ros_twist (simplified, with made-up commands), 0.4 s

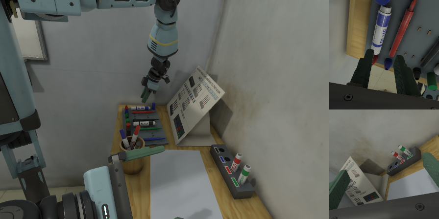R 421 332 244, 7 99 -10, 75 -12 -65, 110. L -153 622 92, -24 -25 -94, 92 -36 -14, 31. Base. Camera 563 194 503, -68 55 -49, 58 81 11

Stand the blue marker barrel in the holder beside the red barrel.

right_twist: {linear: {x: 0.000, y: 0.000, z: 0.000}, angular: {x: 0.00, y: 0.00, z: 0.00}}
right_gripper: {position: 0.110}
left_twist: {linear: {x: -0.032, y: 0.012, z: -0.050}, angular: {x: -0.04, y: 0.02, z: -0.02}}
left_gripper: {position: 0.031}
cmd_vel: {linear: {x: 0.000, y: 0.000}, angular: {z: 0.000}}
